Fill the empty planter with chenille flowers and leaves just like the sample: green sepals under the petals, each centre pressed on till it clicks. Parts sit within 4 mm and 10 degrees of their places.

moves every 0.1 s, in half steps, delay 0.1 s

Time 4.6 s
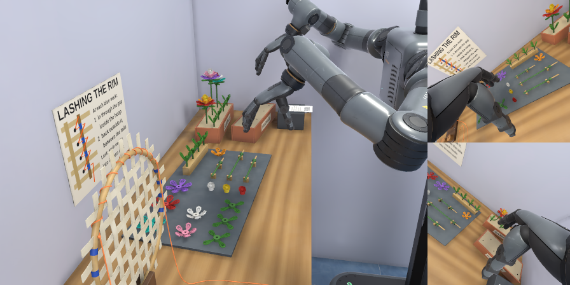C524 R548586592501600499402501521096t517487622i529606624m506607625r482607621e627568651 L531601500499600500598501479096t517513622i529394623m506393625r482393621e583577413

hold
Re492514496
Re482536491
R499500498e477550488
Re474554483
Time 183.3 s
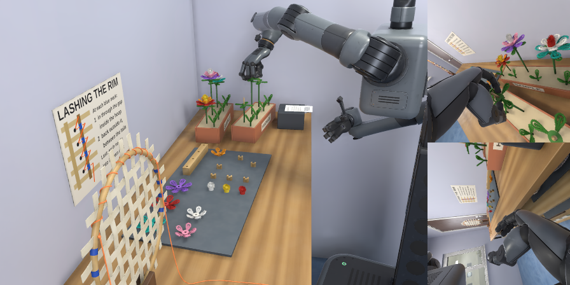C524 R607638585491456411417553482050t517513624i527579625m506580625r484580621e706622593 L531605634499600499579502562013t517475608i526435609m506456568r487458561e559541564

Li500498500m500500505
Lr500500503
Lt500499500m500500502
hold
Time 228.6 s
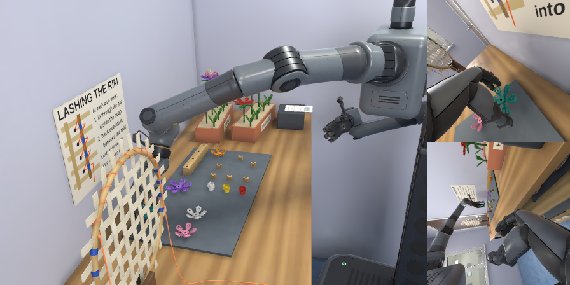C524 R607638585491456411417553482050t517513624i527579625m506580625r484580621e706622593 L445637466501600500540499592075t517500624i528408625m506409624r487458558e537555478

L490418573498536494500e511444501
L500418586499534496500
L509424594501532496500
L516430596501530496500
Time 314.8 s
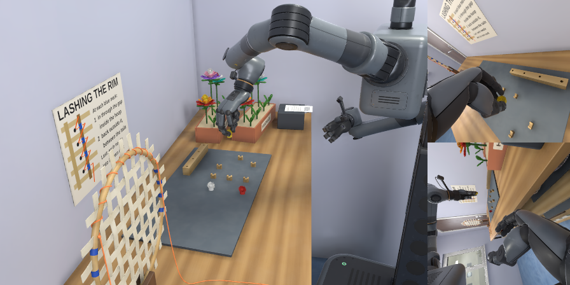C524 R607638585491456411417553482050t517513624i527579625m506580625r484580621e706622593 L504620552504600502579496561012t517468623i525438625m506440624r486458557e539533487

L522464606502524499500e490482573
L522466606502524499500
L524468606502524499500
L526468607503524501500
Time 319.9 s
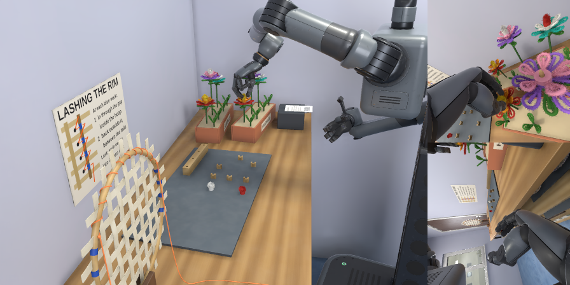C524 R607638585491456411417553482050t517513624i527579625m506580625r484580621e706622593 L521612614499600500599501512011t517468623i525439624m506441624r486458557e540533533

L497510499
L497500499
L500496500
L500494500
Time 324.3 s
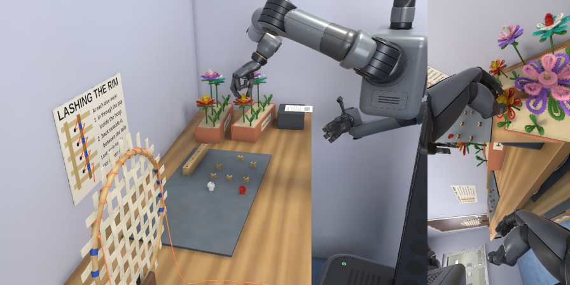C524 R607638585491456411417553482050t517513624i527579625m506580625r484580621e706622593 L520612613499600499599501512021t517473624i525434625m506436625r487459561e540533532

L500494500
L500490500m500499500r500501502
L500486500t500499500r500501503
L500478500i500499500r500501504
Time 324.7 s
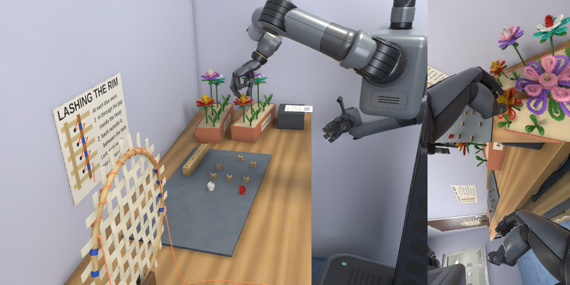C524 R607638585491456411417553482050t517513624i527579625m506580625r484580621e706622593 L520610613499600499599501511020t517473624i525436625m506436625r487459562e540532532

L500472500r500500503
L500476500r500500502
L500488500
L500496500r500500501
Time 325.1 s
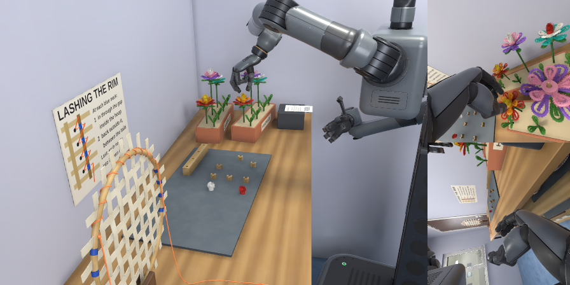C524 R607638585491456411417553482050t517513624i527579625m506580625r484580621e706622593 L520605613499600499599501512020t517472624i525435625m506435625r487460566e541530531

hold
hold
L497484499499496503500t500504500i500496500m500495500
L492470496496490506500t500505500i500495500
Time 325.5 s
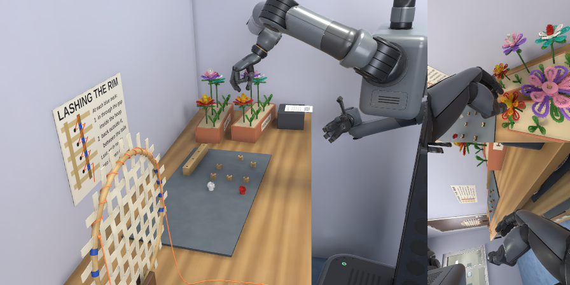C524 R606638585491456411417553482050t517513624i527579625m506580625r484580621e706622593 L520604613499600499599501513022t517472624i525434625m506434625r487460567e541529531

L484472476493482511500
L475482449490474516500
L470498419491470518500
L471512396494468514500
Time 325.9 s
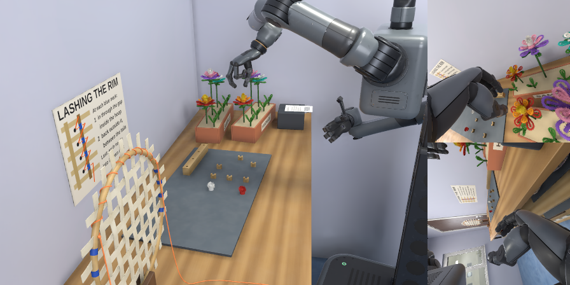C524 R607638585491456411417553482050t517513624i527579625m506580625r484580621e706622593 L515600602489599492595513530030t517477624i526430625m506430625r487460567e542526529

L475522384497472511500e490488442
L483528382499474509500e492490435
L488532384498476507500e491496434
L490534385499478504500
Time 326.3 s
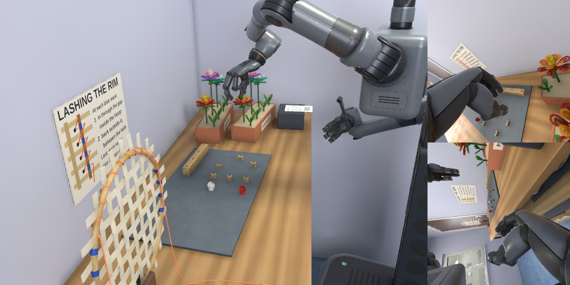C524 R607638585491456411417553482050t517513624i527579625m506580625r484580621e706622593 L510605577484598489586520548030t517477624i526430625m506430625r487460567e540524515

L493536387501478502500
L493538387501476502500
L495540386503476503500
L499542387504478501500
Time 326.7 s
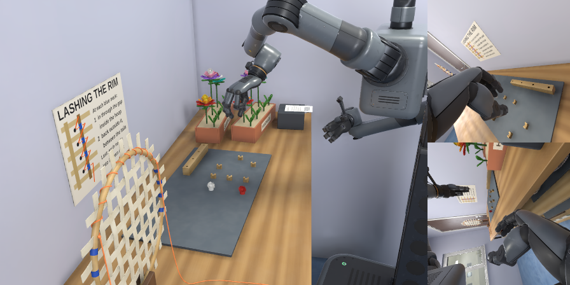C524 R606638585491456411417553482050t517513624i527579625m506580625r484580621e706622593 L509614551483598488575520562030t517477624i526430625m506430625r487460567e539527498

L502544388504478499500
L502544390504476499500e516516426
L504546389506474498500
L507548391508472498500e525534416
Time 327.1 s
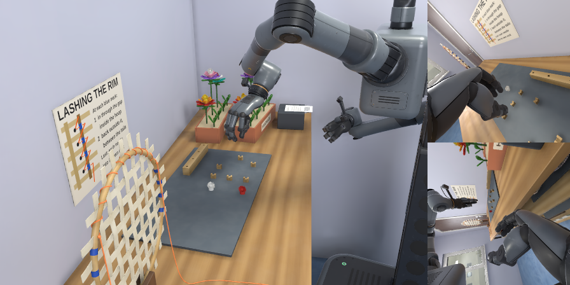C524 R607638585491456411417553482050t517513624i527579625m506580625r484580621e706622593 L510624527486599490563516576030t517477624i526430625m506430625r487460567e543531480

L509552392508468493500e531544412
L509554398510464491500e536546415
L509548417511464490500
L509540443510468491500
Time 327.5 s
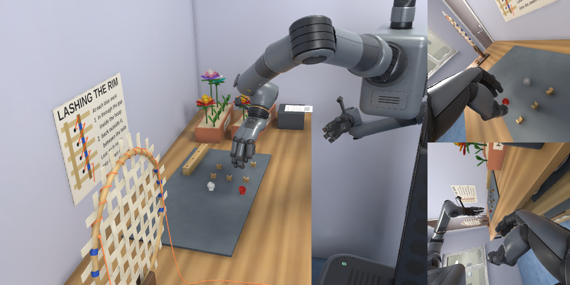C524 R607638585491456411417553482050t517513624i527579625m506580625r484580621e706622593 L512634507494600495545508589030t517477624i526430625m506430625r487460567e549538465

L507528468508478491500
L502516487506486492500
L501506496503492495500
hold
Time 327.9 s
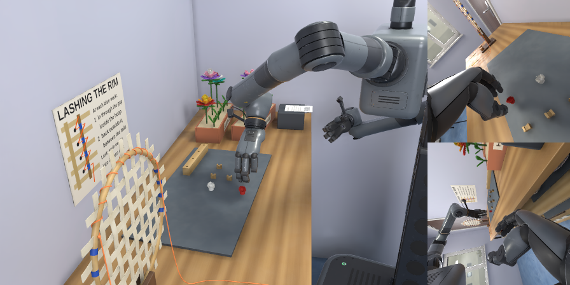C524 R607638585491456411417553482050t517513624i527579625m506580625r484580621e706622593 L513640501500600500531500595030t517477624i526430625m506430625r487460567e552541460

hold
hold
hold
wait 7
L493510498
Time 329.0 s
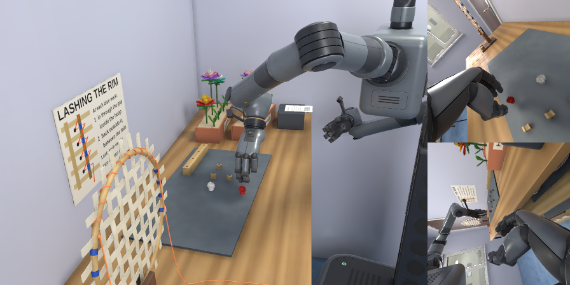C524 R607638585491456411417553482050t517513624i527579625m506580625r484580621e706622593 L513640501500600500531500595030t517477624i526430625m506430625r487460567e552541461

L486518496
L486526496501500502500
L491530497
L497528497
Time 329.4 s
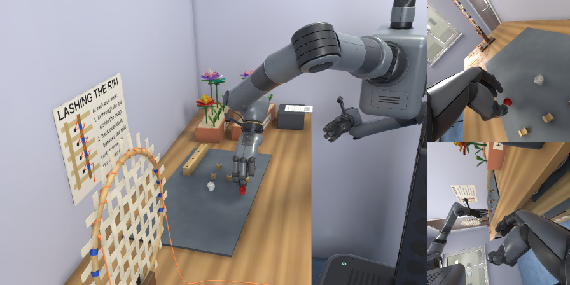C524 R607638585491456411417553482050t517513624i527579625m506580625r484580621e706622593 L511643501500600500531500595030t517477624i526430625m506430625r487460567e550542462

L499524498
L500518500
L500512500
L500506500
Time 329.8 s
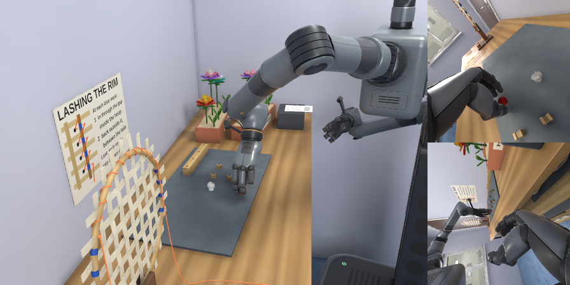C524 R607638585491456411417553482050t517513624i527579625m506580625r484580621e706622593 L510649500500600500531500595030t517477624i526430625m506430625r487460567e547544465

hold
hold
Lt500494500i500503500m500504500
Lt500492500i500505500m500506500
Li500505500
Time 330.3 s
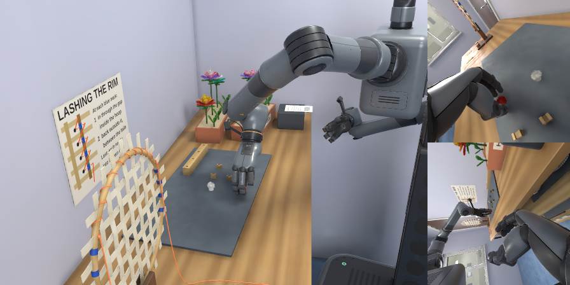C524 R607638585491456411417553482050t517513624i527579625m506580625r484580621e706622593 L510650500500600500531500595026t517474624i525431625m506432625r487460567e547544465

Lt500493500i499505500m500506500
Lt500494500i499505500m500506500
Lt500499500i500503500m500501500
Lt501493497i500503499m500503498r500500499
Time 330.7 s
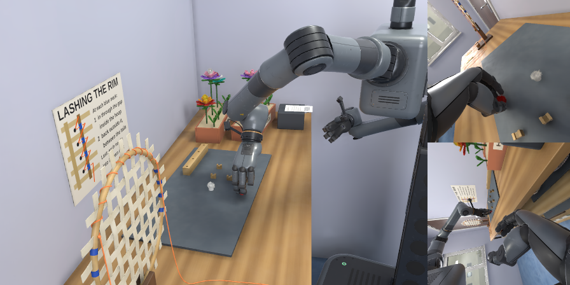C524 R607638585491456411417553482050t517513624i527579625m506580625r484580621e706622593 L510649500500600500531500595015t517469625i525436625m506438626r487460567e547544465

Lt501486495i500505498m500505497r500500497
Lt502482493i499507497m500508496
Lt502484495r500500497
Li499508497r500500497
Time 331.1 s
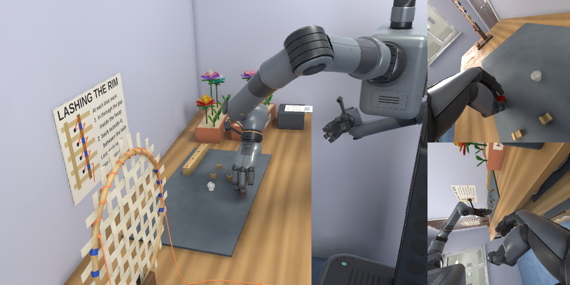C524 R607638585491456411417553482050t517513624i527579625m506580625r484580621e706622593 L510650500500600500531500595013t517467623i525436625m506438625r487460564e547544465

Lr500500497
Li499508498r500500497
L500498500
L500490500r500499497
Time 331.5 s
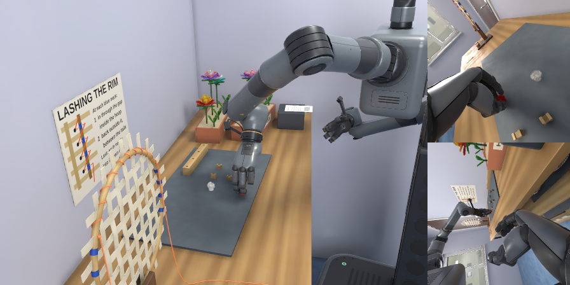C524 R607638585491456411417553482050t517513624i527579625m506580625r484580621e706622593 L510650500500600500531500595013t517467623i525436624m506438624r487460561e547544465

L501476502
L499460503500502500500
L494448506499506498500r500499498
L486438521501514496500
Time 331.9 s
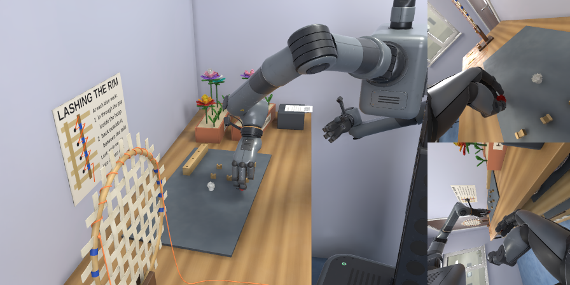C524 R607638585491456411417553482050t517513624i527579625m506580625r484580621e706622593 L510643501500600500532500595013t517467623i525436625m506438624r487459558e551542461

L477428541501520496500
L476422562501522496500
L477418579501524496500e486472530
L480420588501524496500e481466540
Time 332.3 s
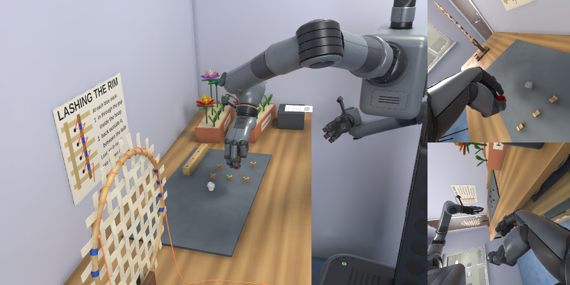C524 R607638585491456411417553482050t517513624i527579625m506580625r484580621e706622593 L506627511503600501546498589013t517467623i525436625m506438624r486458556e551538464

L486426595501524496500
L492432597503524495500
L495434601503522495500
L498438604503522497500
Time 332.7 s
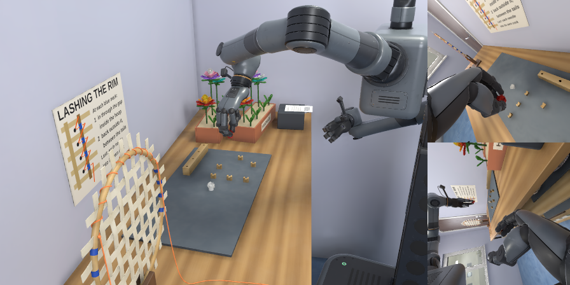C524 R607638585491456411417553482050t517513624i527579625m506580625r484580621e706622593 L503610532507600500561495579013t517467623i525436625m506438624r486458556e545532475

L503442606503522497500
L505446608503522497500
L508450609503522497500e487476576
L510452610504522499500
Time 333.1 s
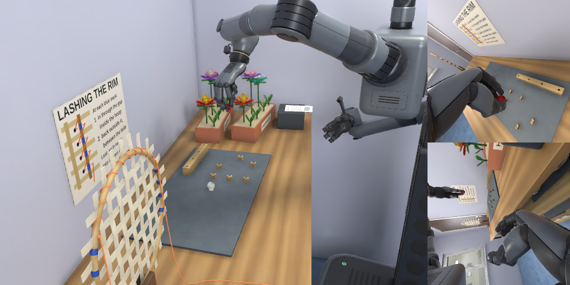C524 R607638585491456411417553482050t517513624i527579625m506580625r484580621e706622593 L503599552509600501572493569013t517467623i525436625m506438624r486458556e541528487

L513456611502522499500
L517460612504524499500
L517462612504524499500
L519466611504524499500
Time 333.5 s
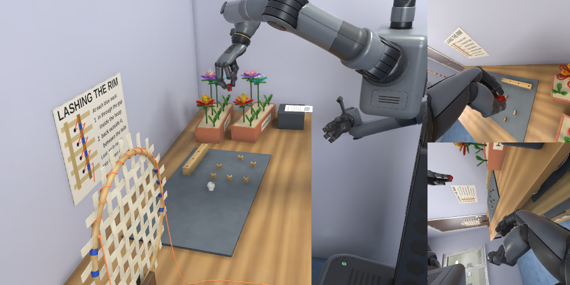C524 R607638585491456411417553482050t517513624i527579625m506580625r484580621e706622593 L507588580511599500584490554013t517467623i525436625m506438624r486458556e540524509

L524470612504524501500
L526474613504524501500
L529476615504526501500e523500585
L532482614504528501500e527504584
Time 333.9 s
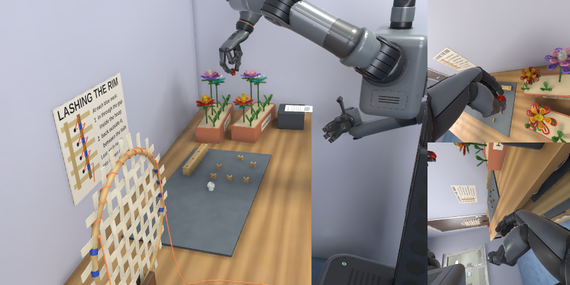C524 R607638585491456411417553482050t517513624i527579625m506580625r484580621e706622593 L512582605512599500592489537013t517467623i525436625m506438624r486458556e543525529

L537486614505528503500e531510583
L539494614505530503500e535516581
L542500610505532503500
L546510609506534504500
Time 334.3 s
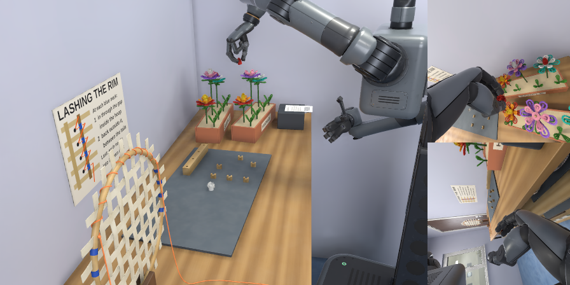C524 R607638585491456411417553482050t517513624i527579625m506580625r484580621e706622593 L520579631512599499598489515013t517467623i525436625m506438624r486458556e550528548

L551520605506536506500
L559536597507540508500
L562548583505544509500
L554554556503542510500
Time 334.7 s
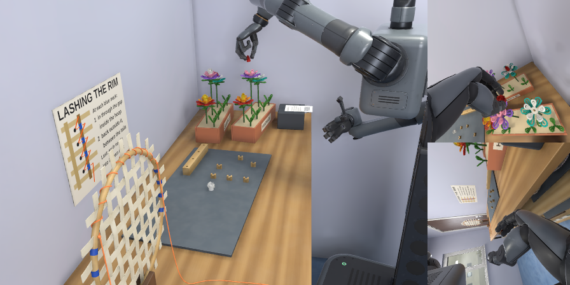C524 R607638585491456411417553482050t517513624i527579625m506580625r484580621e706622593 L530584651508600499599492490013t517467623i525436625m506438624r486458556e557533559

L542554533504538511500
L527544512503528510500
L515528500502516506500
L506514498501508502500
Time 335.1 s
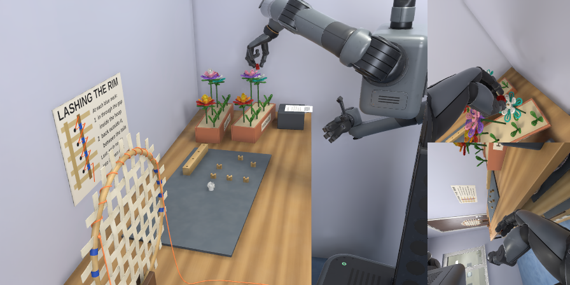C524 R607638585491456411417553482050t517513624i527579625m506580625r484580621e706622593 L540595659500600499593500462013t517467623i525436625m506438624r486458556e558537561

hold
hold
hold
Lt501485495i499509497r500499500
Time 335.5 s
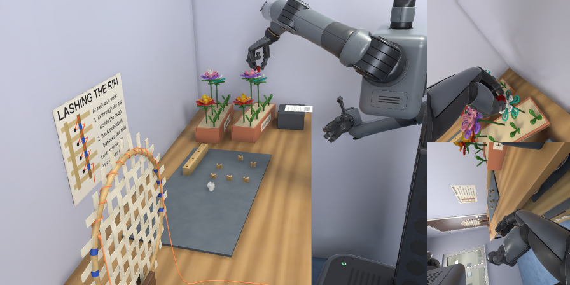C524 R607638585491456411417553482050t517513624i527579625m506580625r484580621e706622593 L541597660500600499592500460013t517467623i525436625m506438624r486458556e558537561

hold
hold
hold
hold
L496508493501500502500
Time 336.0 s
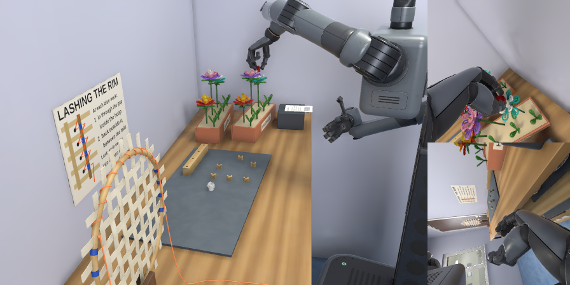C524 R607638585491456411417553482050t517513624i527579625m506580625r484580621e706622593 L541597659500600499592500460013t516467623i525437624m506438624r486457556e558537561

L490514489503500501500
L493512492
hold
hold
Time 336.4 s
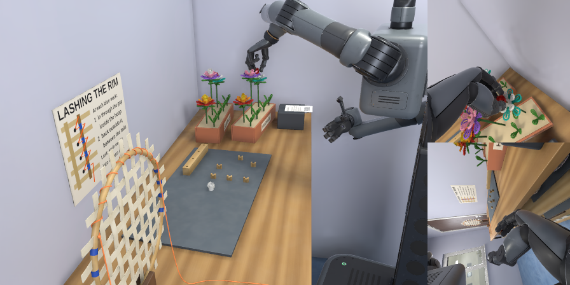C524 R606638585491456411417553482050t517513624i527579625m506580625r484580621e706622593 L539599658499600500592501460013t516467623i525437624m506438624r486457556e556537559

hold
hold
hold
L499500498
